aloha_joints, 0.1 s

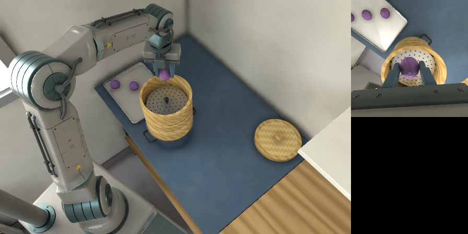R joints -45 17 -44 100 12 68 -31, 514 71 308, 1 0 -100, 48 -88 0, 39. Torso joints 541. Camera 67 -350 1042, 38 34 -86, 59 -81 -5
[-0.783, 0.292, -0.765, 1.747, 0.217, 1.183, -0.537, 0.36, 0.541]

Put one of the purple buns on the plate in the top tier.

[-0.772, 0.283, -0.767, 1.787, 0.210, 1.154, -0.556, 0.35, 0.541]
